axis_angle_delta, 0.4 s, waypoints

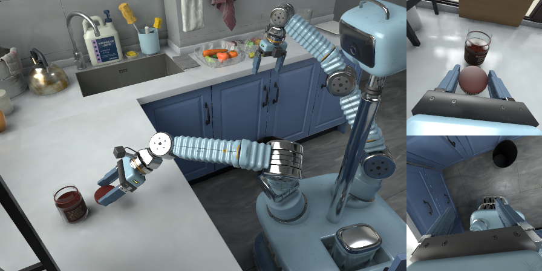R 414 120 162, 15 13 -98, 11 -99 -12, 94. L 10 778 64, -6 87 -50, 100 8 0, 63. Camera -645 609 695, 79 -16 -60, -23 -97 -5

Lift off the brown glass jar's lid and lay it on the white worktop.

right position: 0.0 0.0 0.0; rotation: 0.73 -0.67 0.10 0.1
left position: 0.0 -0.1 -4.2; rotation: -0.98 -0.13 -0.13 0.3; gripper: 5.3
